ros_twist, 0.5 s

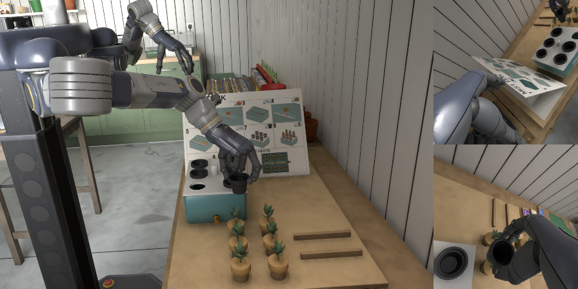R 501 -231 169, 1 -1 -100, 92 -39 1, 46, tips 15 16 124, 24 77 126, 7 77 125, -10 42 56, -22 41 51. L 300 226 361, 0 0 -100, -92 40 0, 96, tips 15 12 123, 21 -106 124, 4 -106 125, -13 -107 122, -28 -104 102. Base. Camera 477 -1002 560, -3 93 -37, 100 1 -6

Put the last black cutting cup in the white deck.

right_twist: {linear: {x: -0.182, y: 0.121, z: 0.015}, angular: {x: 0.01, y: 0.00, z: -0.04}}
right_gripper: {position: 0.032}
right_thumb: {thumb_x: 0.000, thumb_y: 0.000, thumb_z: 0.000}
right_index: {index_x: 0.000, index_y: 0.000, index_z: 0.000}
right_middle: {middle_x: 0.000, middle_y: 0.000, middle_z: 0.000}
right_ring: {ring_x: 0.000, ring_y: 0.000, ring_z: 0.000}
right_little: {little_x: 0.000, little_y: 0.000, little_z: 0.000}
left_twist: {linear: {x: 0.000, y: 0.001, z: 0.000}, angular: {x: 0.00, y: 0.00, z: 0.00}}
left_gripper: {position: 0.096}
left_thumb: {thumb_x: 0.000, thumb_y: 0.000, thumb_z: 0.000}
left_index: {index_x: 0.000, index_y: 0.000, index_z: 0.000}
left_middle: {middle_x: 0.000, middle_y: 0.000, middle_z: 0.000}
left_ring: {ring_x: 0.000, ring_y: 0.000, ring_z: 0.000}
left_little: {little_x: 0.000, little_y: 0.000, little_z: 0.000}
cmd_vel: {linear: {x: 0.000, y: 0.000}, angular: {z: 0.000}}
